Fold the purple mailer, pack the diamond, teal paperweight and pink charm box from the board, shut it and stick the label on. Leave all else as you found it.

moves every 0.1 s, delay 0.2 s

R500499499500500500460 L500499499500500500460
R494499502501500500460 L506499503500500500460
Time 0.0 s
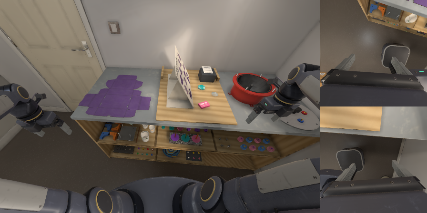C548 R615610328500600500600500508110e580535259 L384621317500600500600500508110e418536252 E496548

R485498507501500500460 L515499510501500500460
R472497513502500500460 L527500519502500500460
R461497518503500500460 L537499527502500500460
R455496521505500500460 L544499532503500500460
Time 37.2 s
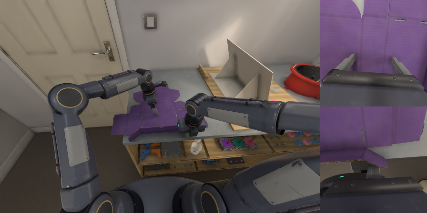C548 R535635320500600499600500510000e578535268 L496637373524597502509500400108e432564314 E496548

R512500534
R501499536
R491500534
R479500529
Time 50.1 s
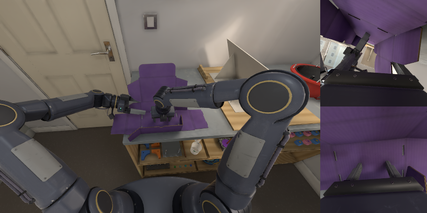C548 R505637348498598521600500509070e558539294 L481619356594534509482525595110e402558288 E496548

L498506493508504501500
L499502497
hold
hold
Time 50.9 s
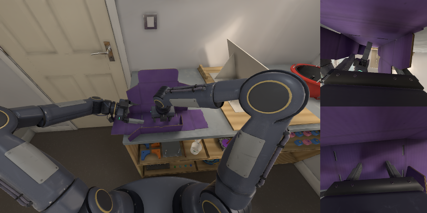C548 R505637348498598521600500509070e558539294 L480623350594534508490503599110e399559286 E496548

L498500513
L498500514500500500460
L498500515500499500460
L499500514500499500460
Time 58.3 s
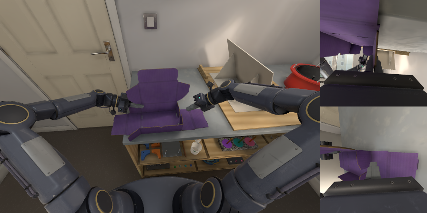C548 R543626359439578515579560514000e586542282 L478624363594534508490503599003e399566295 E496548

R553502506490497487500 L500480499
R546513505493498484500 L500481499
R533526504496499483500 L500484500
R513528501498499489500 L500489500
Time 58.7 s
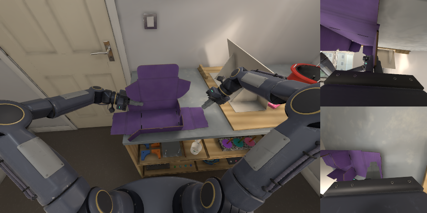C548 R565626362454589500588546509000e586545288 L478618363593535508490504599003e401562292 E496548

R497523499499499498500 L500495499501500499500
R486512498499500508500
R482502498499500517500
R485494498498500524500 L500502499
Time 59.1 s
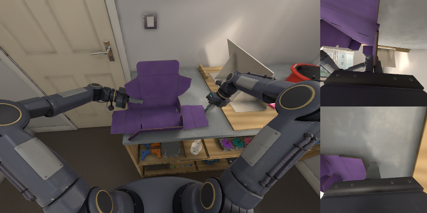C548 R569637363464593496593536509000e586547294 L478614363594534508490503599003e401560291 E496548

R490489498498500528500 L500505499
R490484496498500529500 L500510499
R487480493498500528500 L501515499
R481478487498500521500 L501518499
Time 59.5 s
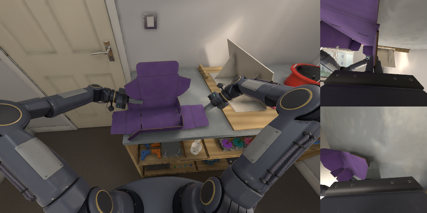C548 R564634362435576494576565507000e592552296 L478616363594534509490503599003e401561291 E496548

R478480481499500513500 L500520499
R475482477500500506500 L499516499
R475487477 L499512500
R474491479 L501505501
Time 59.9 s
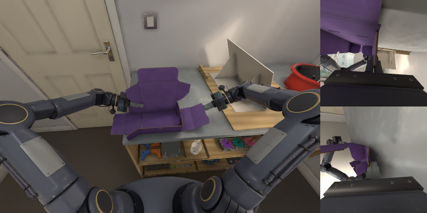C548 R558627358419557492557582506000e596554294 L478622363594534507491504600003e400564294 E496548

R474496482
R486497490
hold
hold
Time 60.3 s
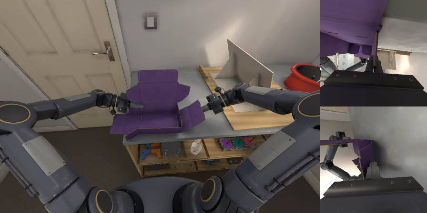C548 R549623350417556493556583506000e593548288 L478624363594534506492504600003e400566295 E496548

hold
hold
R503504500500500500540
R506508500500500500540
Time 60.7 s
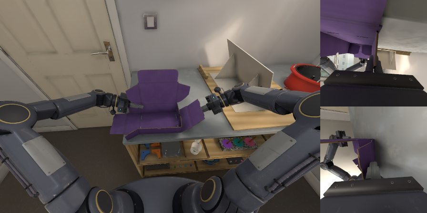C548 R547623349418556492556583506000e593548287 L478624363594534506492504600003e400566295 E496548

R508511500500500500540
R506510499500500501540
R498504493499502502540
R489495486499504503532
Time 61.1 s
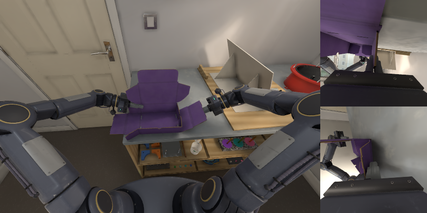C548 R550626349418556492556583506006e594549289 L478624363594533507492504600003e400566295 E496548

R480487487500504503500
R476484492 L501505500
R473484496
R472487498
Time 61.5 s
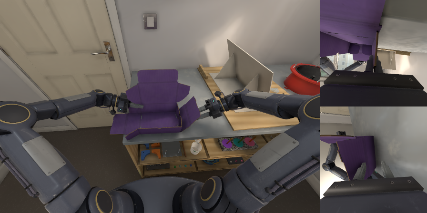C548 R545624346415553496553585502045e593547285 L478624363594533507492504600003e400566295 E496548

R471490498500500499500
R471493498500500498500
R473497498501500495500
R477501498501500491500
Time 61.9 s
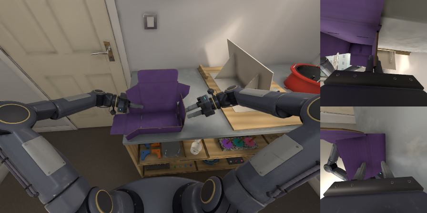C548 R533619345416554496554584502045e590544283 L478624363594533507491504600003e400566295 E496548

R483505499501500486500
R489509499501501482500
R493509500503501480500
R496507500504502480500
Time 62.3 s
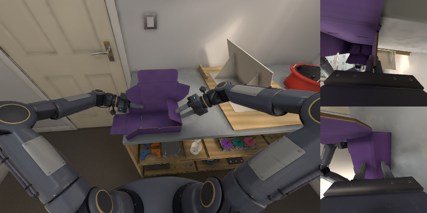C548 R525620345425566497565576503045e586541281 L478624363594533507491504600003e399566295 E496548

R498505500505502481500
R498506500506502481500
R498506501506502480500
R498507501507502481500
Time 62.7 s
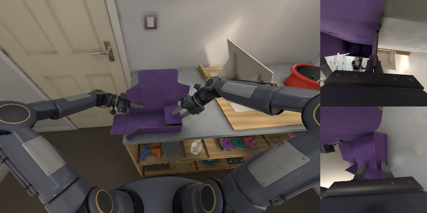C548 R524622345445583502583555505045e582538278 L478624363594533507491504600003e400566295 E496548

R499507502508503481500
R499508503508503482500
R499508504508503482500
R500508504509502482500
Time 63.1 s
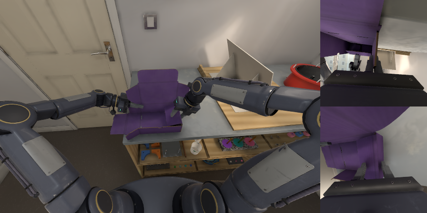C548 R523624345469594513595531506045e578536276 L478624364594533507491504600003e400566295 E496548

R500508504510502483500
R500509506511503485500
R500510509515502492500
R500512512518501497500
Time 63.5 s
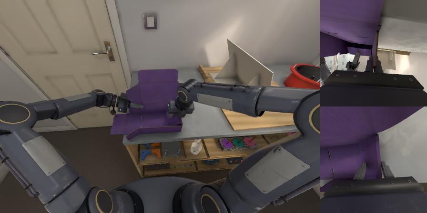C548 R523626347493597525600506506045e573535278 L478624364594533507491504600003e400566295 E496548

R500512512519500501500
R499511511516500501500
R499507507510500501500
hold
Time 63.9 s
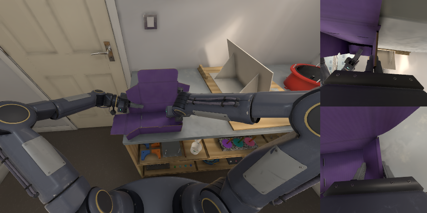C548 R523630351498588547600500505046e570535278 L478624364594533508491503600003e400566295 E496548

R500502501
hold
R501502501501500500490
R508503504501499500490
R514504507500498500490
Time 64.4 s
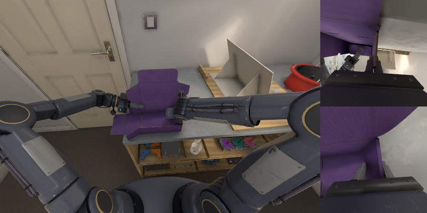C548 R522631352497585553600500505046e569534278 L478624364594533508491503600003e399566295 E496548

R513503506500498499490
R507503503500499499470
hold
hold
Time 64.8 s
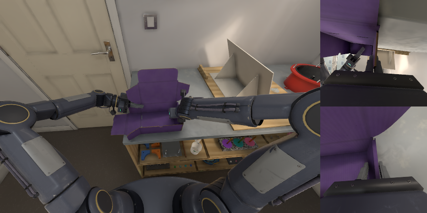C548 R526632354495585553600501508031e571535278 L478624364594533508490504599003e400566295 E496548

R497500500500500500500 L501499499500500500500
hold
hold
hold
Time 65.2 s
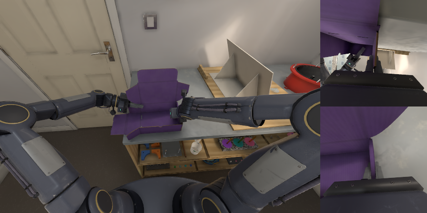C548 R527632354495585553600500508009e571535277 L478624364594533508490504599003e399566295 E496548

hold
R498502499
R498505499
R498504499500501501500
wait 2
R498505499
R498508499
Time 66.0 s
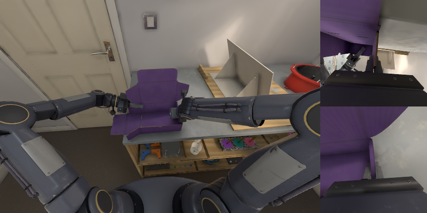C548 R526633354495585553600500508009e571535277 L478624364594533508490504599003e399566295 E496548

R498512499
R498515499
R498517498499501500508
R498517499
R498516499
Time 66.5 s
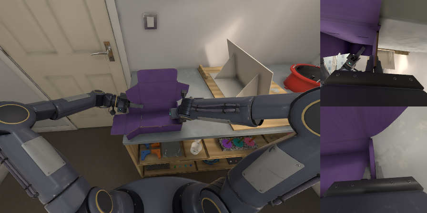C548 R526633354495585553600500509010e571535278 L478624364594533508490504599003e399566295 E496548

R498515499
hold
R498507500503501501500
R498502501
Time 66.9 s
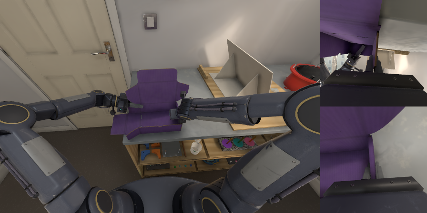C548 R526636354496586550600500509010e570535280 L477624364594533508490503599003e399566295 E496548

hold
R498501501
hold
hold
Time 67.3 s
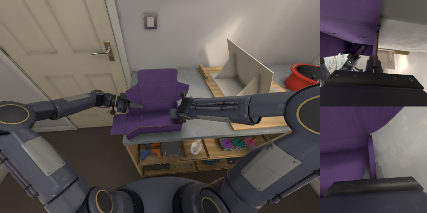C548 R526635353495587550600501508010e570535279 L478624364594533508490503599003e399566295 E496548

R498502501504501500504 L503497499500500500510
R498503501 L502495499
L502494499
L500495498
L491492498
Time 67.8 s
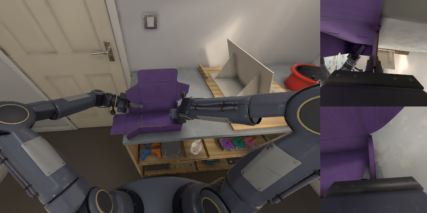C548 R526635353495586550600501508010e570535279 L478623364594534508490503599003e399565295 E496548

L477490497
L464486497
L458484495501500500500
L457484490504503503500
